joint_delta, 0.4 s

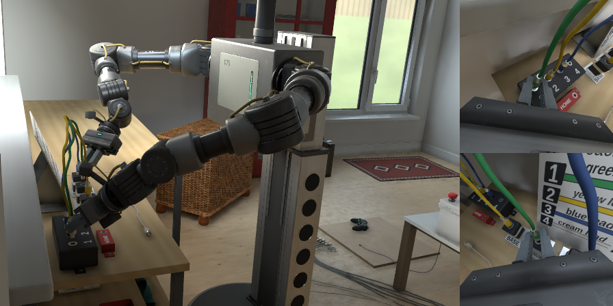R joints 88 39 -110 122 -29 -45 118, 560 -122 112, 64 39 -66, 51 -86 0, 16. L joints 87 44 -111 85 -18 9 82, 680 222 99, 45 -61 -66, -80 -60 0, 16. Torso joints 659. Base. Camera 950 1274 601, -51 -81 -29, -85 52 7

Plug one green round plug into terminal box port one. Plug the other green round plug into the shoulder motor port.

R496500499499505499493484 L497498500498502500499484 B500500500
